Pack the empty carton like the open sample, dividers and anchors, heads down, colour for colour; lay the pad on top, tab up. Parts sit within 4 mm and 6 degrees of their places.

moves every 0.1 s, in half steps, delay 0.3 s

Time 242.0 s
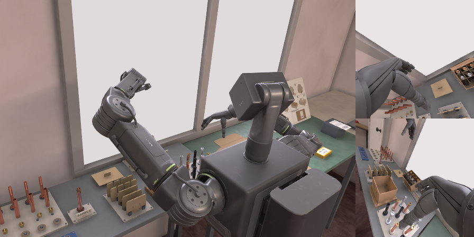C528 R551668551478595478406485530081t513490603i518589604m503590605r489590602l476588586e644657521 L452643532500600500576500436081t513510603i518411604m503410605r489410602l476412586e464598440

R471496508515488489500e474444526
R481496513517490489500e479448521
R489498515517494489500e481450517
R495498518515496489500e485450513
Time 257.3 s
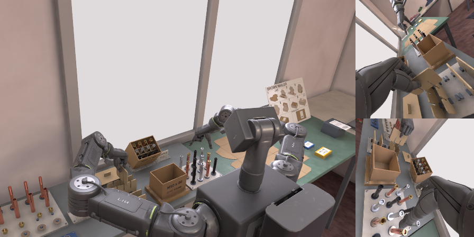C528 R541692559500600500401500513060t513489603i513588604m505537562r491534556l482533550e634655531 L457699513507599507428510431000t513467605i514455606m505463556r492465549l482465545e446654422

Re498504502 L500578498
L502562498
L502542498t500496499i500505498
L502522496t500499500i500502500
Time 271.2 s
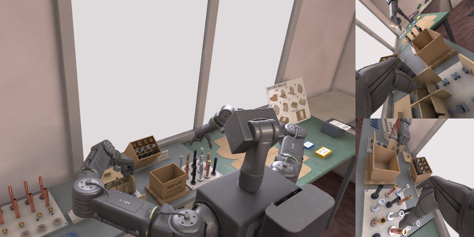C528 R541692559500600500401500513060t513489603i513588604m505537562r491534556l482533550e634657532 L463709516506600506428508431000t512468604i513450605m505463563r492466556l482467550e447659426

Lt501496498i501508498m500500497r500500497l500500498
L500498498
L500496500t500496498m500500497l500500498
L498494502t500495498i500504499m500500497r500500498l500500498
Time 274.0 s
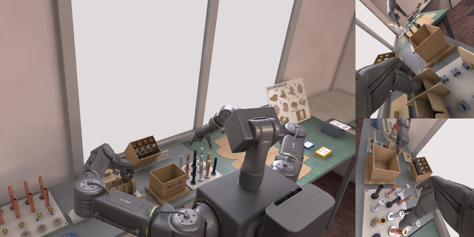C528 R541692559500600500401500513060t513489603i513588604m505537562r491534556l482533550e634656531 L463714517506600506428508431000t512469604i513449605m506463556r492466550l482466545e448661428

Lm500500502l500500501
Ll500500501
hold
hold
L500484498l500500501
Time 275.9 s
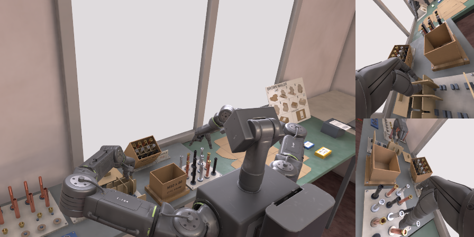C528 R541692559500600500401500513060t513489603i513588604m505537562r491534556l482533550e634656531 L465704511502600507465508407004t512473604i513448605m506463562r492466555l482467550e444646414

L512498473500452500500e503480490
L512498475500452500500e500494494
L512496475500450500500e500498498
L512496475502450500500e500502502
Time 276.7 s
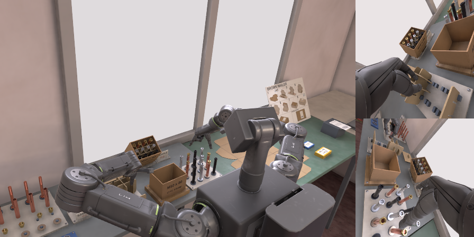C528 R541692559500600500401500513060t513489603i513588604m505537562r491534556l482533550e634656532 L469704502498600507520508402004t512473604i513448605m506463562r492466555l482467550e445638410

L516506465500452500500
L516512461500454500500e506500526
L517516457500458500500e508488525
L516518461500470500500e511486523
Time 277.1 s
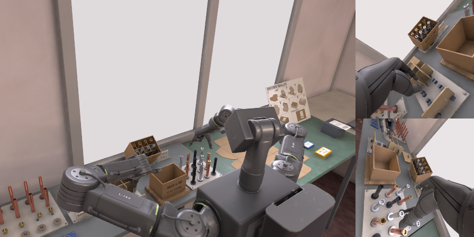C528 R541692559500600500401500513060t513489603i513588604m505537562r491534556l482533550e634656532 L471704497496600507546508411004t512473604i513448605m506463562r492466555l482467550e445638411

L514518469500482500500e509486517
L509512481
L503506488500496500500
L500502494
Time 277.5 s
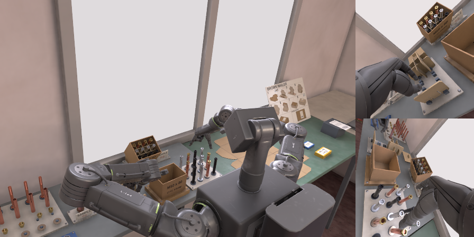C528 R541692559500600500401500513060t513489603i513588604m505537562r491534556l482533550e634656532 L474706491495600506566508425004t512473604i513448605m506463562r492466555l482467550e446637415

hold
hold
hold
L500512498
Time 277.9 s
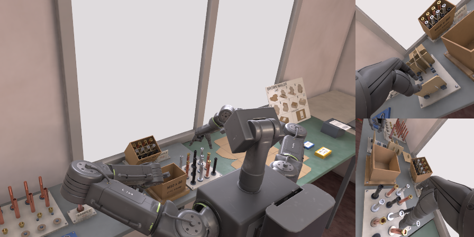C528 R541692559500600500401500513060t513489603i513588604m505537562r491534556l482533550e634656532 L475708489494600506569508428004t512473604i513448605m506463562r492466555l482467550e447636416

L502526500498502500500
L502542498
L502548498
L500544498
L500534498e499518514
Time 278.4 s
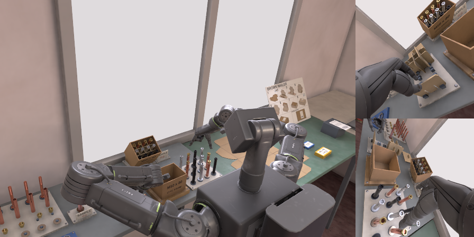C528 R541692559500600500401500513060t513489603i513588604m505537562r491534556l482533550e634656532 L475710489494600506568508428004t512473604i513448605m506463562r492466555l482467550e447638417

L500520498
hold
hold
Lt500499501i500502500
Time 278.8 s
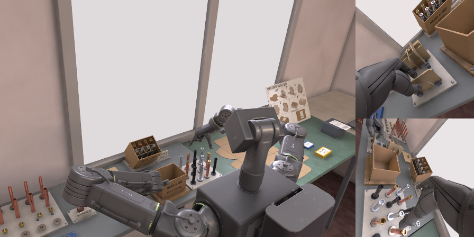C528 R541692559500600500401500513060t513489603i513588604m505537562r491534556l482533550e634656532 L475718489495600505568508427004t512473604i513448605m506463562r492466555l482467550e446642419

Lt500497500i500504500
Lt500496500i500505500
Lt500495500i500505500
Li500505500
Lt501496500i501505499
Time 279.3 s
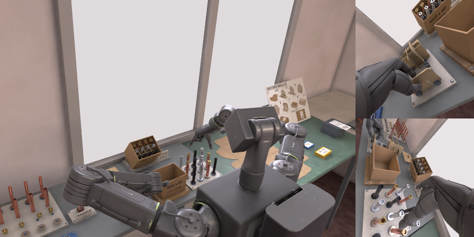C528 R541692559500600500401500513060t513489603i513588604m505537562r491534556l482533550e634656532 L475718489495600505568508427003t512472604i513450605m506463562r492466555l482467550e446642420

Lt500498500i500503499
Lt501495498i501505498m500500499r500500499l501500499
L500496498t501493498i501506498m500500497r500500498l501500498
L500482498i501507498r500500497
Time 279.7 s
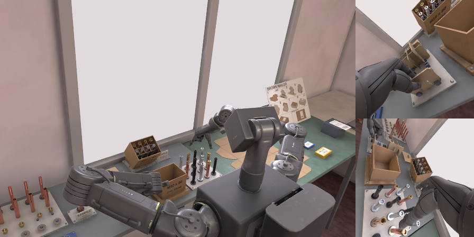C528 R541692559500600500401500513060t513489603i513588604m505537562r491534556l482533550e634656532 L475718489495600505568508427000t512468605i514455606m506463562r492466555l482467550e446642420

L500462498m500500497l500500498
L500428498m500500497r500500498l500500498
L500400498r500500498l500500498e510438471
L500386498e520416469
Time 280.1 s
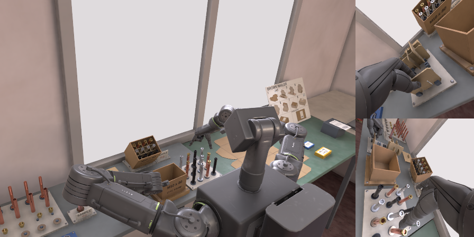C528 R541692559500600500401500513060t513489603i513588604m505537562r491534556l482533550e634656532 L475718489495600505568508427000t513467605i514455606m506463560r492466553l483467549e446642419

L500392498e524416469
L496416502500510500500e516442467
L490442507500520500500m500500499r499499499l500499499e502476462
L481468511500532500500e489508457
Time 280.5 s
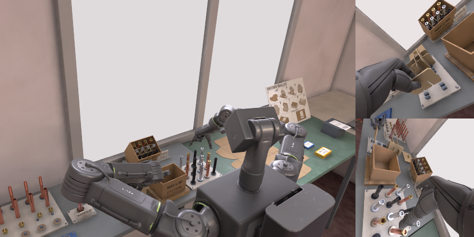C528 R541692559500600500401500513060t513489603i513588604m505537562r491534556l482533550e634656532 L475704489495600506568508427000t513467605i514456606m506463557r492467551l482467546e447633415

L475486514500542500500
L473498516500546500500
L473502516502548500500
L473502516502548500500
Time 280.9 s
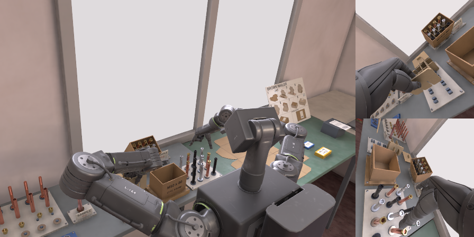C528 R541692559500600500401500513060t513489603i513588604m505537562r491534556l482533550e634656532 L474692490495600506561508421000t513467605i514456606m506463556r491466550l482466545e449626409

L473502516502548500500
L473502518502548500500
L473504518500548500500e495508488
L473504518500550500500e498506500
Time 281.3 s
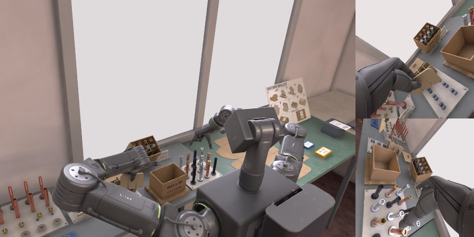C528 R541692559500600500401500513060t513489603i513588604m505537562r491534556l482533550e634656532 L469692493497600507538507408000t513467605i514456606m506463556r491466550l482466545e446631402

L473502518500550500500
L473502518502550500500
L473502518502548500500
L473502518502548500500
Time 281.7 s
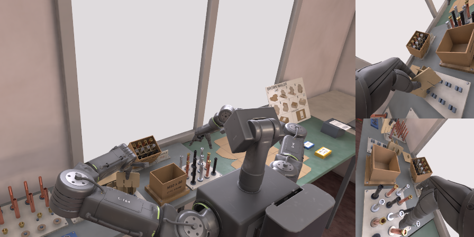C528 R541692559500600500401500513060t513489603i513588604m505537562r491534556l482533550e634656532 L465693496499600507511507401000t513467605i514456606m506463556r491466550l482466545e445633400

L473502516502548500500
L475504516502550500500
L475504518502550500500
L475504518500550500500
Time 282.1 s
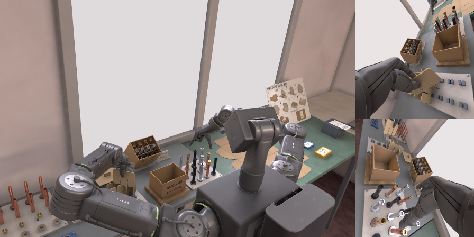C528 R541692559500600500401500513060t513489603i513588604m505537562r491534556l482533550e634656532 L460693500501600507483507402000t513467605i514456606m506463556r491466550l482466545e444637402

L475502518500550500500
L475502518500548500500
L477502517502546500500e508522559
L481502515502538500500
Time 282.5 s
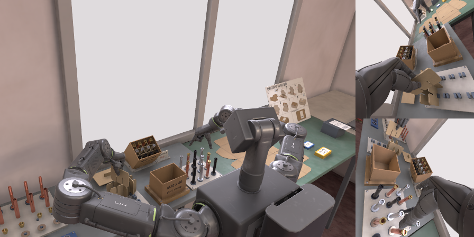C528 R541692559500600500401500513060t513489603i513588604m505537562r491534556l482533550e634656532 L455694503504600507456508410000t513467605i514456606m506463556r491466550l482466545e443644407

L485502509502530500500
L492500505500518500500
L494500502500510502500
hold
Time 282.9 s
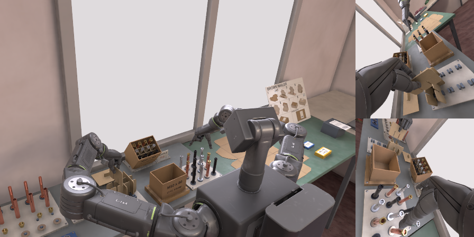C528 R541692559500600500401500513060t513489603i513588604m505537562r491534556l482533550e634656531 L451695506506600506434508425000t513467605i514456606m506463556r491466550l482466545e444649415

hold
hold
L502510498502502500500
L502522500
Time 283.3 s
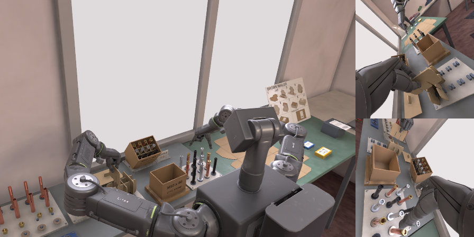C528 R541692559500600500401500513060t513489603i513588604m505537562r491534556l482533550e634656531 L450695507506600505428508431000t513467605i514456606m506463556r491466550l482466545e445650419

L502532500502502498500
L500538500
L500546500
L500558498
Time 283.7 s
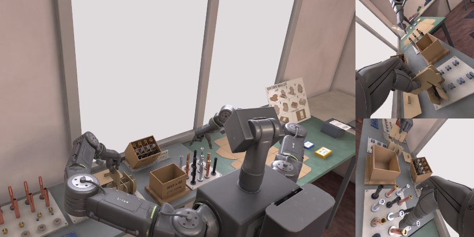C528 R541692559500600500401500513060t513489603i513588604m505537562r491534556l482533550e634656531 L450697508506600506427508432000t513467605i514456606m506463556r491466550l482466545e445651419

L502564498
L502564498e501524510
L502550498e503518510
L500534498t501495498i501504498
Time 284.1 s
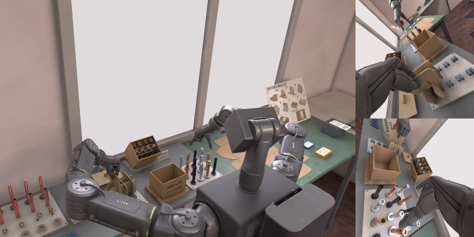C528 R541692559500600500401500513060t513489603i513588604m505537562r491534556l482533550e634656531 L450705508507600506427509432000t513467605i514456606m506463556r491466550l482466545e445655420

Lt500498500i500501500
Lt500501500i500499500
Lt500501500i500499500
L502500498t500502500i500499500
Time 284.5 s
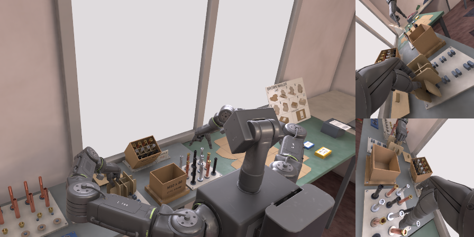C528 R541692559500600500401500513060t513489603i513588604m505537562r491534556l482533550e634656531 L450714508507600506427509432000t513467605i514456606m506463556r491466550l482466545e445658421

Lt500502500i499495501
Lt500505500i499490500m500500501r500500501l500500501
Lt500509500i498485499m500500503r500500502
Lt500506500i499491499m500500505l500500501
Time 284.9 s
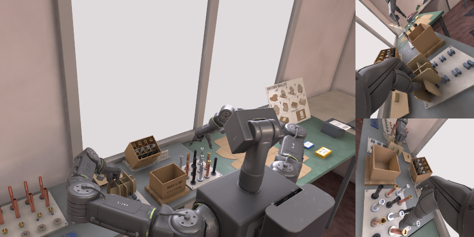C528 R541692559500600500401500513060t513489603i513588604m505537562r491534556l482533550e634656532 L450714508506600506427509432000t512470605i514456606m506463556r491466550l482466545e445659421

Lr500500502l500500501
Li500501500l500500501
Li500501500m499500502r500500502l500500501
Ll500500501
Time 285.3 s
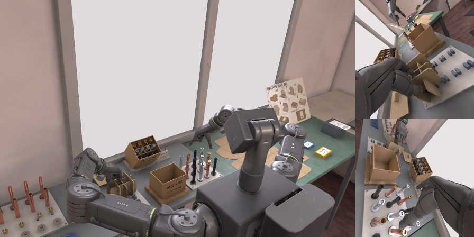C528 R541692559500600500401500513060t513489603i513588604m505537562r491534556l482533550e634656532 L450714508506600506427509432011t512477605i512444605m506463560r491466552l482466546e445659421

Lm500500501r500500502l501500501
Ll501500501
hold
Lr500500501l500500501
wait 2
L500490498t500504500i500496500l500501501
L500482498t500510500i500490500
L500474498t500511500i500489500
L504472498498502502500l501500500
L508478500496506506500
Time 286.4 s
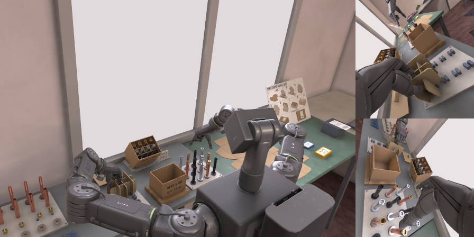C528 R541692559500600500401500513060t513489603i513588604m505537562r491534556l482533550e634656532 L450714508506600506427509432012t512478605i513443605m506463562r491466555l482467549e445659421

L512484505491508511500
L516492507489510515500i500499500
L516496507487512515500
L516498507487510515500
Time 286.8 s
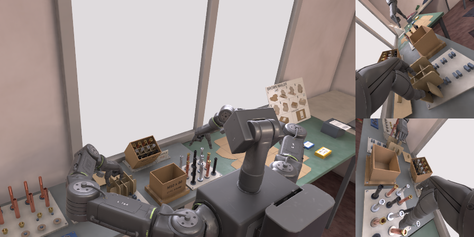C528 R541692559500600500401500513060t513489603i513588604m505537562r491534556l482533550e634656532 L450710508505600505427507433028t512489605i513433605m506463562r491466556l482467550e445657421

L512498505489510513500
hold
hold
L502500498
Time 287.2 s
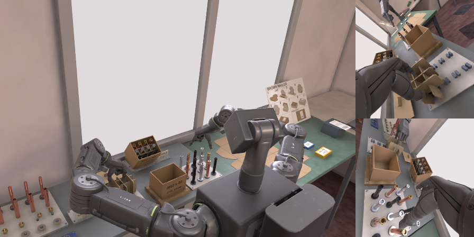C528 R541692559500600500401500513060t513489603i513588604m505537562r491534556l482533550e634656532 L453709509497600498422497437029t512489605i512432605m506463562r491466556l482467550e447654426

hold
hold
hold
hold
L502498496
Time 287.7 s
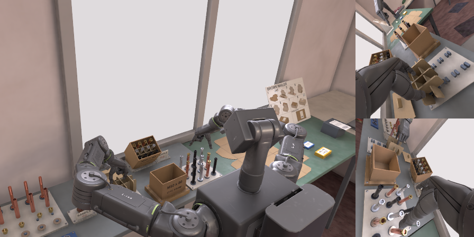C528 R541692559500600500401500513060t513489603i513588604m505537562r491534556l482533550e634656531 L453709510493600495421492439029t512489605i512432605m506463562r491466556l482467550e448653428

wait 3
L502508500
L502516500498500500500
L502528500
L500532500498498500500
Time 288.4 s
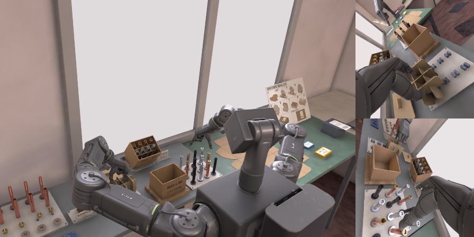C528 R541692559500600500401500513060t513489603i513588604m505537562r491534556l482533550e634656531 L454709510493600495421492439029t512489605i512432605m506463562r491466556l482467550e448653427

L500528500
L500522498
hold
hold
